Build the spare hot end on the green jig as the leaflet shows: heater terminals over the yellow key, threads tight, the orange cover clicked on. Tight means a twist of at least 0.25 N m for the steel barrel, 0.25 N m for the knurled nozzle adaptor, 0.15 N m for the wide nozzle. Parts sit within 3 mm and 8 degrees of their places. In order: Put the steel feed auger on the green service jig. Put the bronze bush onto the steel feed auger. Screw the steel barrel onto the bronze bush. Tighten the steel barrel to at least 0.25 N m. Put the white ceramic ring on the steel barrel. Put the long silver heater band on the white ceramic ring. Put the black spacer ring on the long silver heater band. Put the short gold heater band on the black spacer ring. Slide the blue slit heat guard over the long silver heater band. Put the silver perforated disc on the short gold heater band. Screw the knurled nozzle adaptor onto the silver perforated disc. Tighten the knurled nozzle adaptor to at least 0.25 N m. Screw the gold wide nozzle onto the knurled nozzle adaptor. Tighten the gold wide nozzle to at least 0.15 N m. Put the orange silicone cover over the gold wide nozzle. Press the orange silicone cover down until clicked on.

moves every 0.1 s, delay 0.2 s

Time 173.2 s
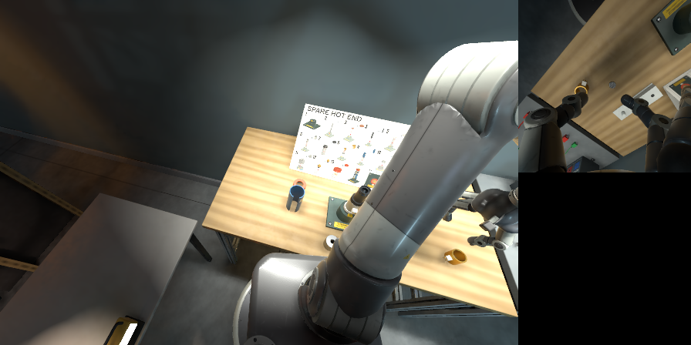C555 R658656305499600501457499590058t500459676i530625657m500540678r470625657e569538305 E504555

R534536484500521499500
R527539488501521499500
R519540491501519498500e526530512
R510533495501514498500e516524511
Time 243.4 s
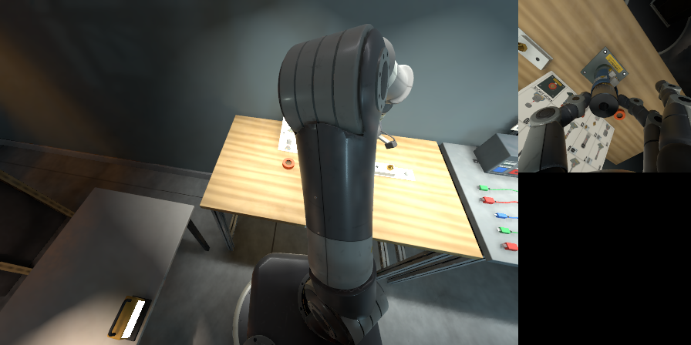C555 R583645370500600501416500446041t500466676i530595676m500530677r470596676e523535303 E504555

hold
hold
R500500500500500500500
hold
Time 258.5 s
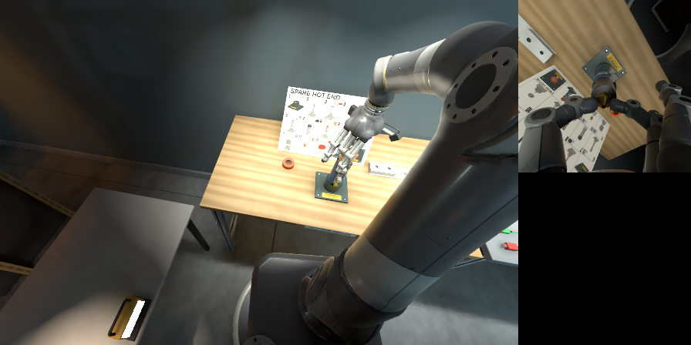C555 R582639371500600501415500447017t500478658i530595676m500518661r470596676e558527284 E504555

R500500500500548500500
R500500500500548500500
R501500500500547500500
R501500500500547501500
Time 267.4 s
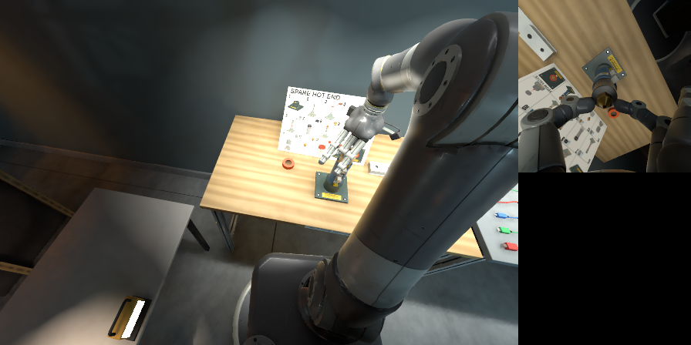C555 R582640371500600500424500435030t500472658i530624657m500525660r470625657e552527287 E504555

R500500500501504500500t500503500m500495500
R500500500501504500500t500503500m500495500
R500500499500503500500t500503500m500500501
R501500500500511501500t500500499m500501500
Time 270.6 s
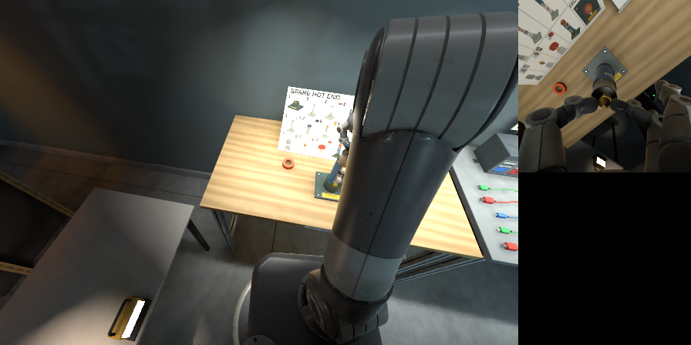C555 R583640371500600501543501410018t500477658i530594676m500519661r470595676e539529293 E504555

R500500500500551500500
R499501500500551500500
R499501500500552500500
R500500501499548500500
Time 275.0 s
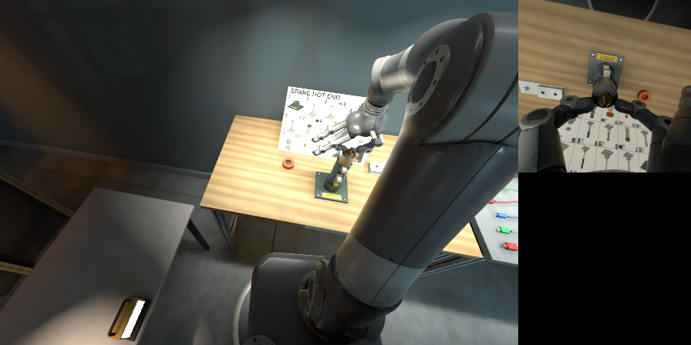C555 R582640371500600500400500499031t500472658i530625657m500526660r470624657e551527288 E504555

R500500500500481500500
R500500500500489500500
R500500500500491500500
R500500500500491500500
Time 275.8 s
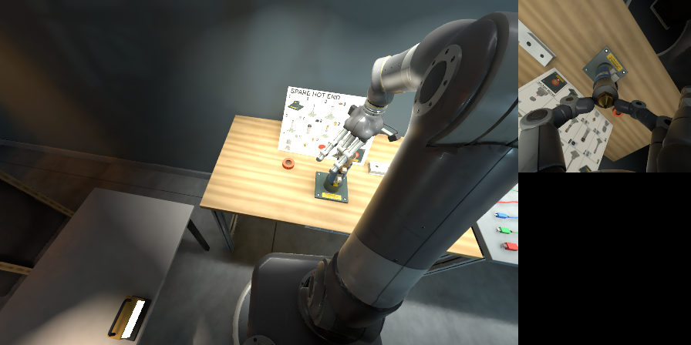C555 R582640371500600500419500442031t500472658i530625657m500526660r470624657e552527287 E504555

R500500500499490500500
R500500500500491500500e509500498
hold
R501499499500499500500
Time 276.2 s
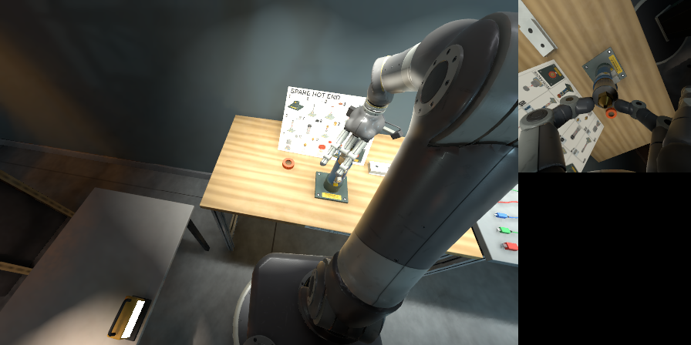C555 R582640371500600500429500430031t500472658i530625657m500526660r470624657e553527288 E504555

hold
hold
R501500500500502500500t500505500m500495500
R501500500500503500500
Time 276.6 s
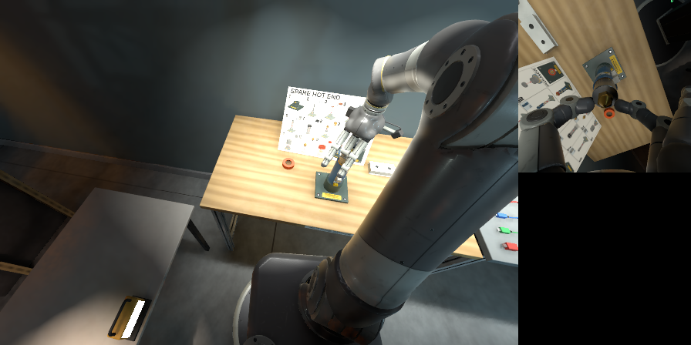C555 R582640371500600500431500428031t500472658i530625657m500526660r470624657e555527287 E504555

R500500500500503500500t500505500m500495500
R500500500500504500500t500503500m500495500
R500500500500504500500t500503500m500499500
R500500500500506500500t500503500
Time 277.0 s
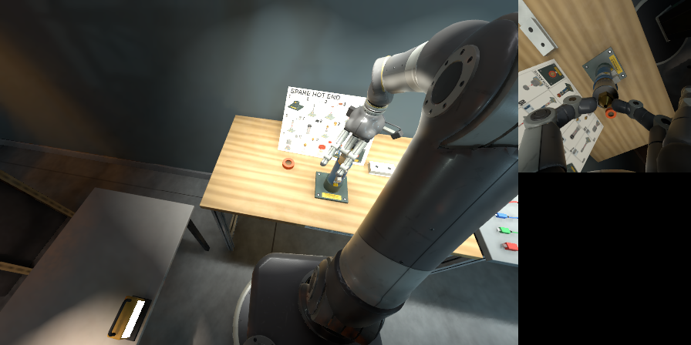C555 R582640371500600500428500431022t500476658i530625657m500521660r470624657e555527287 E504555

R500500500500521500500t500504500
R500500500500537500500t500504500
R500500500500544500500t500499499m500499499
R500500500500547500500t500503497i500497502m500492496r500498502
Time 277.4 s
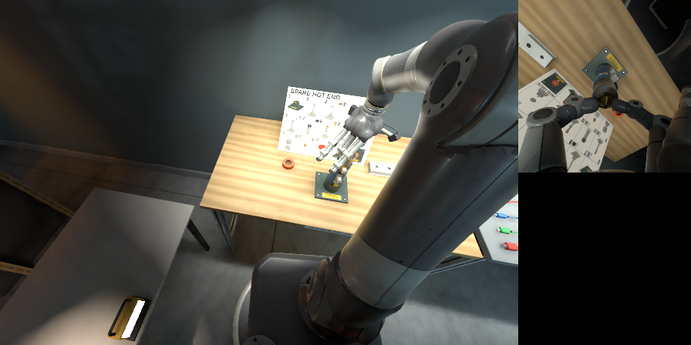C555 R582640371500600500413500451019t500479659i530625657m500521661r470624657e554527287 E504555

R500500500500547500500t500507496i500493506m500486493r500493506
R500500500500547500500t500510494i500493506m500481490r500493506
R500500500500547500500i500492506r500492506
R500500500500547500500t500511494i500492506r500492506
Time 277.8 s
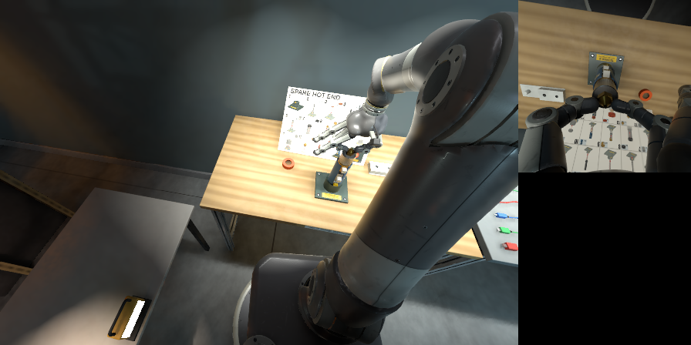C555 R582640371500600500402500521019t500479658i530620660m500521660r470620661e553527288 E504555

R500500500501547500500i500492506r500492506
R500500500501547500500i500492505r500492505
R500500500500547500500i500492505r500492505
R500500500500547500500i500492505r500492505
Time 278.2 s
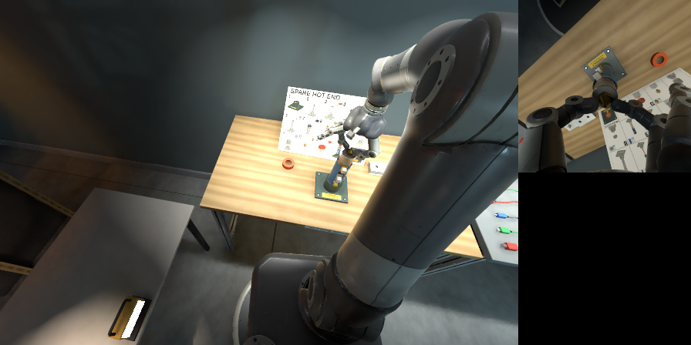C555 R582640371500600500443500582019t500479658i530611668m500521661r470611668e551527288 E504555

R500500500500547500500i500492505r500492505
R500500500500547500500
R500500500500548500500
R500500500501547500500
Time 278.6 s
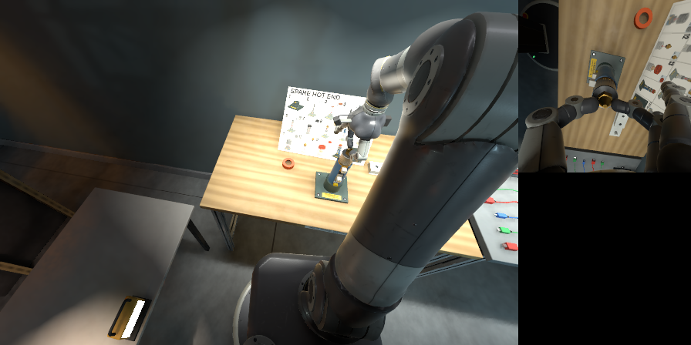C555 R582640371500600500503500600019t500479658i530602673m500521661r470602673e550527288 E504555

R500500500501547500500
R500500500500547500500
R500500500500547500500
R500500500500547500500
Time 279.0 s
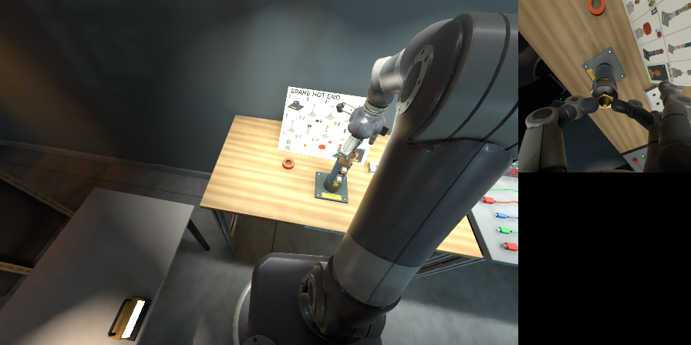C555 R582640371500600500577500564019t500479658i530599675m500521661r470599675e548527289 E504555

R500500500500548500500
R500500501500549500500
R500500501500549500500
R500500501500549500500
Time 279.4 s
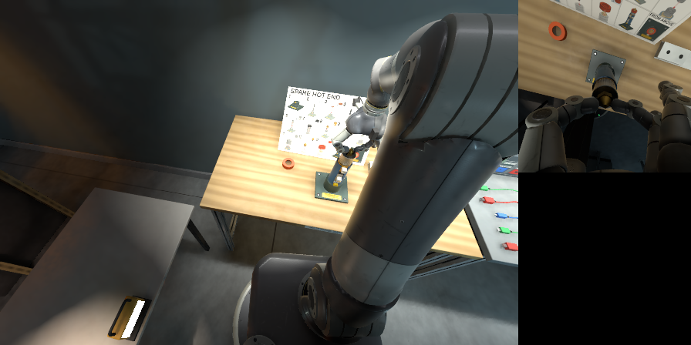C555 R582640371500600500600500495019t500479658i530599675m500521661r470599675e547527289 E504555

R500500501500549499500
R500500501500549499500
R500500501500550500500
R501500501500550501500
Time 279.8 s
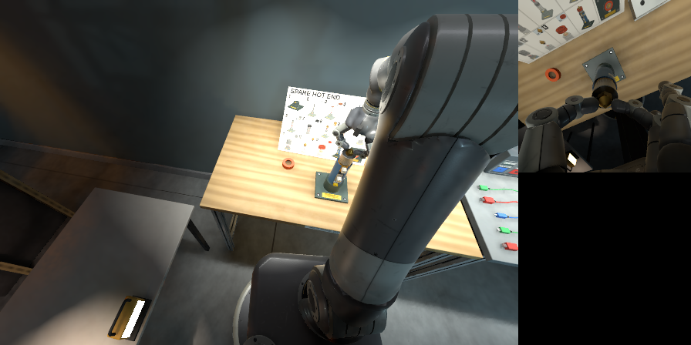C555 R582640371500600500568500427019t500479658i530599675m500521661r470599675e545528290 E504555

R501500501500548500500
R501500501500540500500
R501500501500530500500
R501500501499525500500
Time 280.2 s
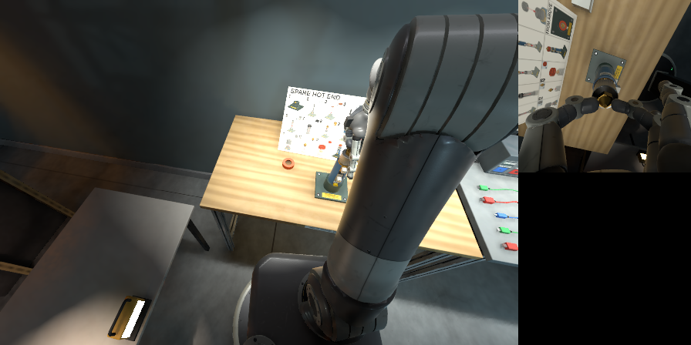C555 R582640371500600500507500400019t500479658i530599675m500521661r470599675e542528291 E504555

R501500501499524500500
R501500500500524500500
R501500500500524500500
R501500500500520500500
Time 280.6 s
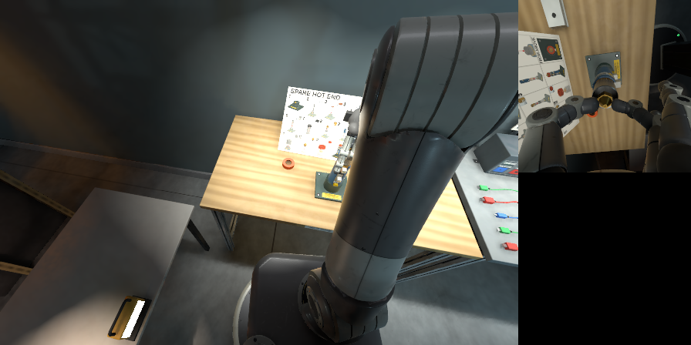C555 R582640371500600500460500408019t500479658i530599675m500521661r470599675e540529293 E504555

R501500500500516500500
R501501500500514500500e492502504
R501501500500514500500e479506511
R501501500500516500500e468510516
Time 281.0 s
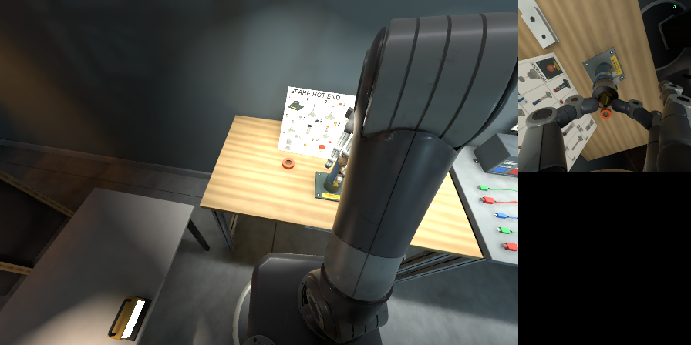C555 R582640371500600500435500424019t500479658i530599675m500521661r470599675e539529293 E504555

R501501500500517500500e464514519
R501501500500515500500e467515519
R501501500499512499500e474514516
R500501500499510500500e480512513
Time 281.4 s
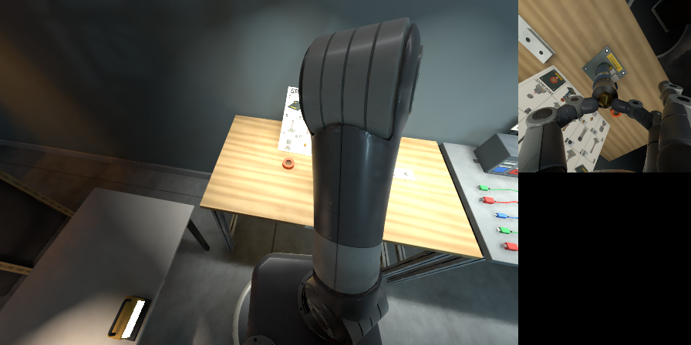C555 R582640371500600500419500442019t500479658i530599675m500521661r470599675e527533299 E504555

R500500500500497501500e507496496
hold
hold
hold
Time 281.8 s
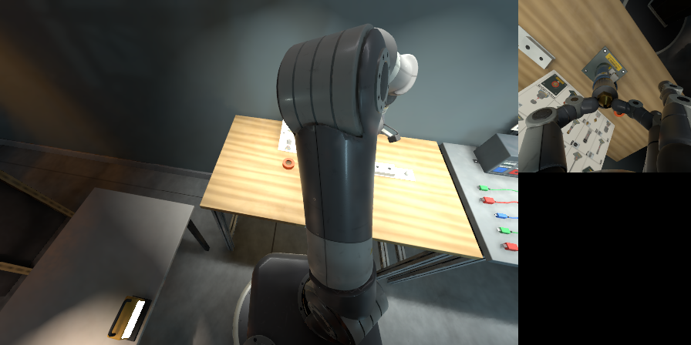C555 R582640371499600500416499445019t500479658i530599675m500521661r470599675e522535302 E504555

hold
R501500500500502500500e494503502
R500500500500505499500e489506506
R500500500500507499500e486507507
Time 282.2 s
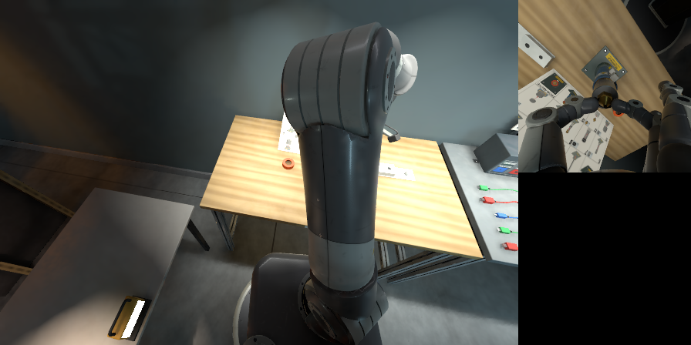C555 R582640371499600500416499445019t500479658i530599675m500521661r470599675e523535301 E504555

R501500500500507500500e486508508
R501500500500497500500e505497497
R500500500500495500500
hold
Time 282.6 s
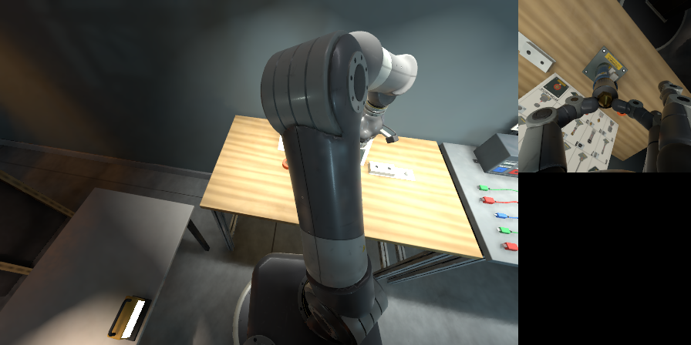C555 R583640371500600500413500451020t500479659i530599675m500521661r470599675e518537304 E504555

hold
hold
R501500500500499500500t500506497m500489495
R501500500500498500500t500501500m500499500e496503503
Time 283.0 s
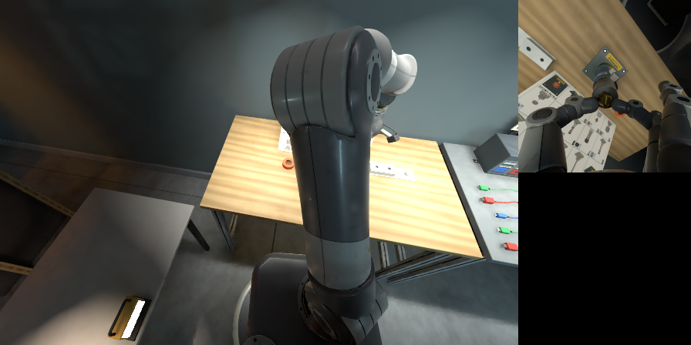C555 R582640371500600500414500448020t500479659i530599675m500521661r470599675e521536302 E504555

R501500500500497500500t500498500m500501500e493504504
R500500500500497500500t500497500m500503500e494504504
R500498499t500495500m500504500e494504503
R500496500t500492500i500507496m500507500r500507496e494504502
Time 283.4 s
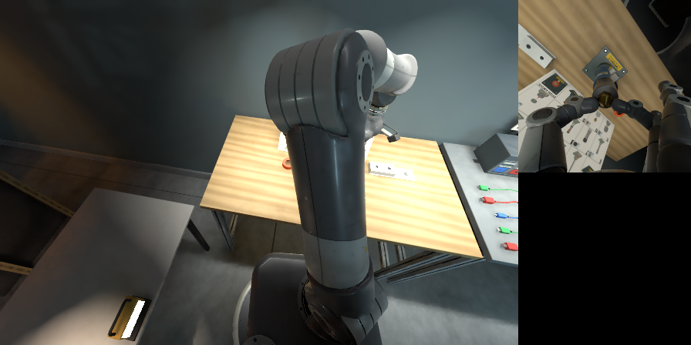C555 R583640371500600500416500445021t500478659i530599675m500522661r470599675e519537303 E504555

R500491500i500515491m500505499r500515491e492504503
R500487500t500496499i500519487r500515490e489505503
R500486500i500516488r500512491e489506504
R500487500i500510492r500510492e490506504
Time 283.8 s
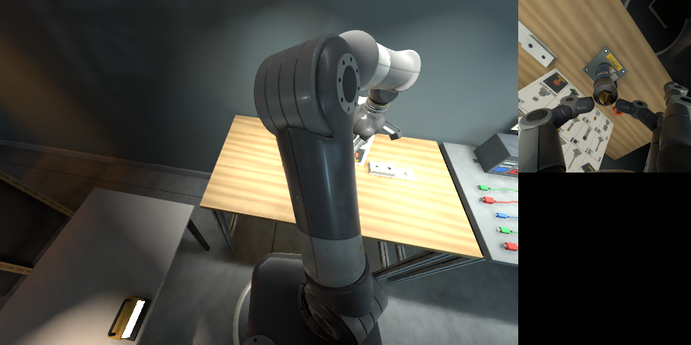C555 R583638371500600500417500445033t500472659i530606671m500528661r470606671e516538304 E504555

R500493500i500507494r500509492e494504503
R500498500r500507495
hold
hold
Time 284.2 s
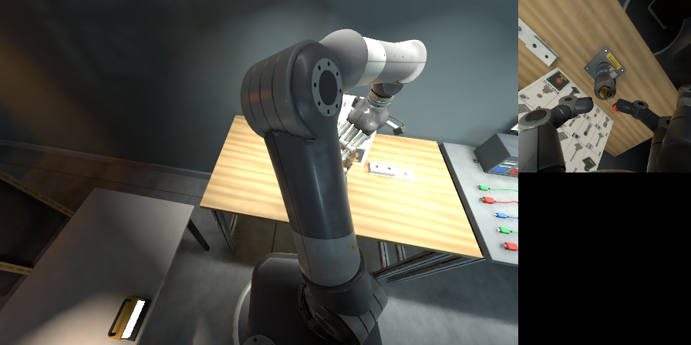C555 R582633371500600500417500445035t500470658i530623658m500529660r470622659e512541306 E504555

hold
Rt500493508m500507507
Rt500476518m500526517
Rt500456520m500547518
Rt500448510m500551509
Rt500465502
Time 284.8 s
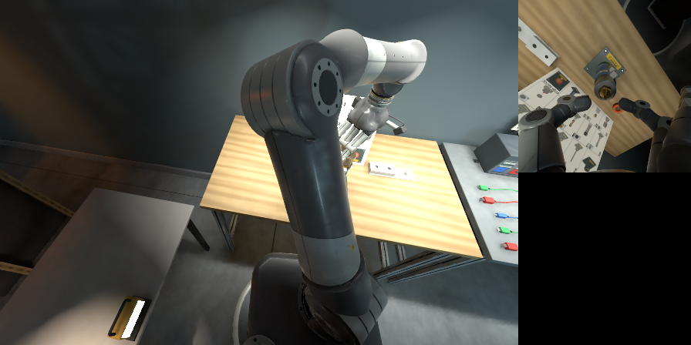C555 R582633371500600500417500445054t500462667i530624657m500539669r470624657e512541306 E504555

Rt500479497m500515498
Rt500490497m500504499
hold
R499498500500499500500t500502499m500496500
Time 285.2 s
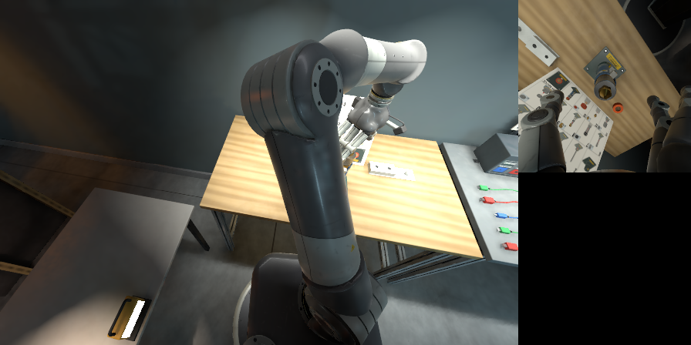C555 R582633371500600500417500445153t500412678i530624657m500589678r470624657e512541306 E504555

R497491502500496500500t500511500m500488500e496502500
R493487505500491500500t500511500e492504501
R481498513500484500500t500510499m500490499
R469513521500478500500t500508499m500490499
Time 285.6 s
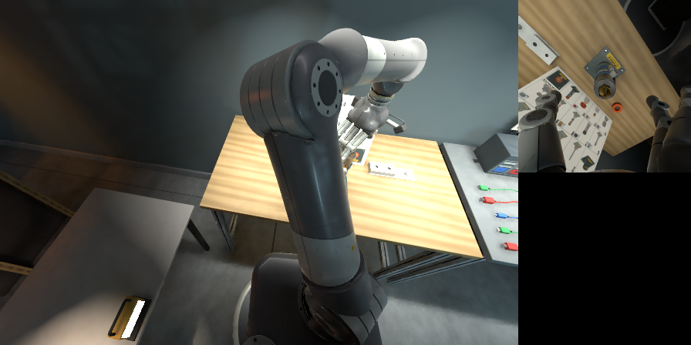C555 R582631371500600500418500442148t500413676i530624657m500584679r470624657e511541306 E504555

R466524524500475500500t500507500m500489500
R467530523500474500500t500506500m500488500
R468534522500473500500t500507500m500488500
R469535521500473500500t500507500m500488500
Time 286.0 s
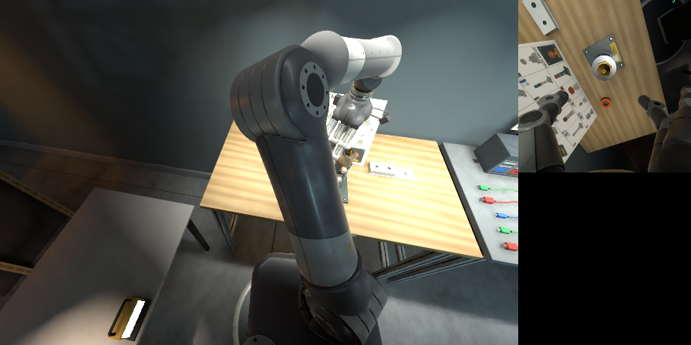C555 R570635379500600500440500420122t500424676i530624657m500570678r470624657e508542306 E504555

R470537520501474500500t500508500m500488500
R472538519501474500500t500508500m500488500e502507511
R473538518501474501500t500509500m500489500
R474539519501474501500t500510500m500495500
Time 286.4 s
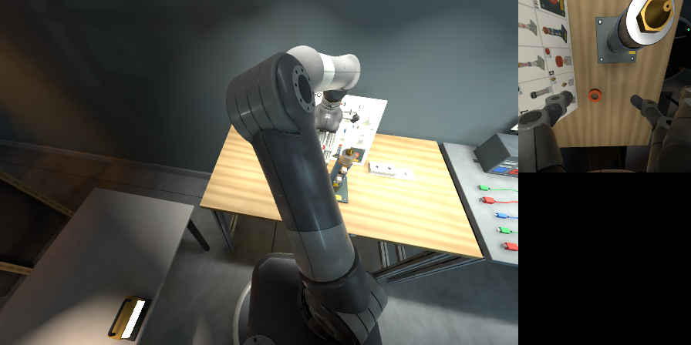C555 R556651389500600499478499402100t500432676i530624657m500555678r470624657e506547312 E504555

R475541518501473500500t500510500m500496500
R476542516501473500500t500510500
R480541514501475501500t500509499
R483540511501477501500t500499500
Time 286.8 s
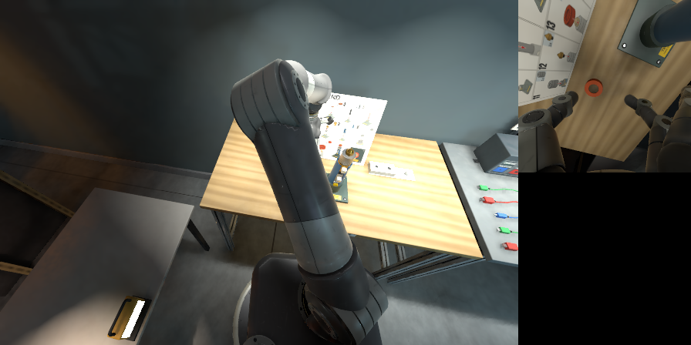C555 R546667396500600499514499401082t500441676i530624657m500546678r470624657e506553319 E504555

R490532507501483500500t500503500i500498502m500492499r500498502
R496521503502489500500t500503500i500501500m500499500r500501500
R499509501t500505500m500502500
Rt500501500m500503501
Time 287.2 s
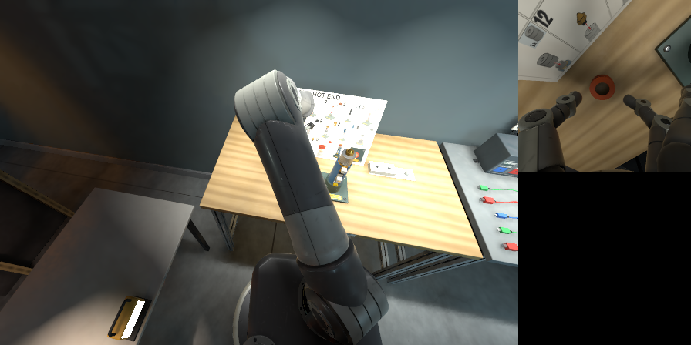C555 R537686402501600498552498414072t500448676i530624657m500542678r470624657e506561327 E504555

R500500500500500500500t500503500m500502500
hold
hold
R501500500
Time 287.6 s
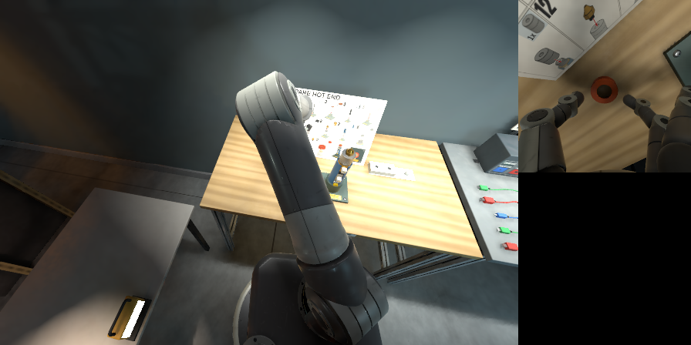C555 R536689402500600500556499417068t500452676i530624658m500544678r470624658e506562327 E504555

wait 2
R500507501
R501514501500500501500
R501515501
R500512501
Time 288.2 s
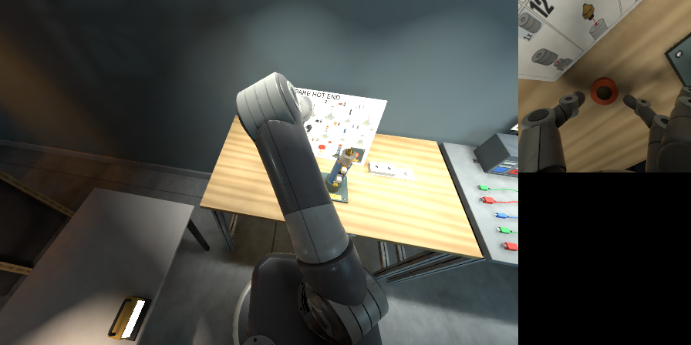C555 R536690402500600500556500417068t500453676i530624658m500544678r470624658e506563328 E504555

R500509500501500500500
R500508500
hold
R500501500
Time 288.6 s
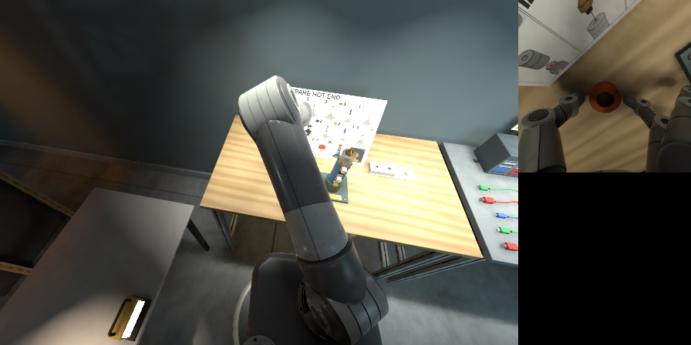C555 R537696403500600500556500417068t500453676i530624658m500544678r470624658e507566331 E504555

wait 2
Rt500505500m500495501
hold
Rt500505500m500495500
Rt500505500m500494500
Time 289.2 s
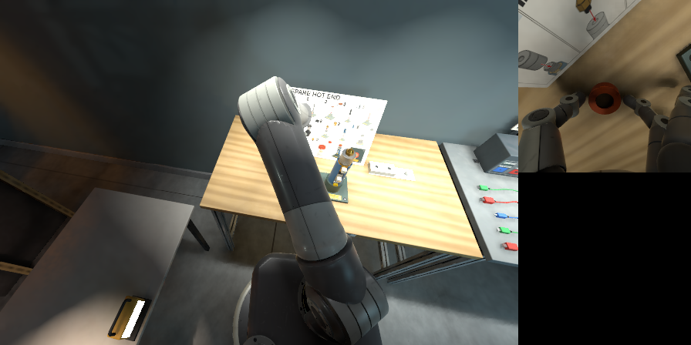C555 R537697403500600500556500417065t500455676i530624658m500543678r470624658e507566331 E504555

Rt500506500
Rt500506500m500495500
Rt500506500m500495500
Rt500502499m500498499
Ri500499501m500496499r500499501
